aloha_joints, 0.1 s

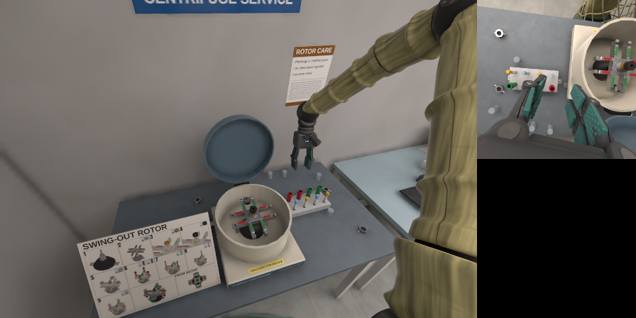R joints 141 32 -2 97 -29 -57 13, 681 -484 309, -23 6 -97, 22 97 1, 47. Torso joints 774. Base. Camera 133 -26 855, 75 -23 -62, -29 -96 0
[2.452, 0.550, -0.033, 1.690, -0.503, -0.998, 0.221, 0.42, 0.774, 0.000, 0.000, 0.000]

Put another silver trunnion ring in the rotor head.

[2.444, 0.591, -0.032, 1.661, -0.595, -1.017, 0.081, 0.42, 0.774, 0.000, 0.000, 0.000]
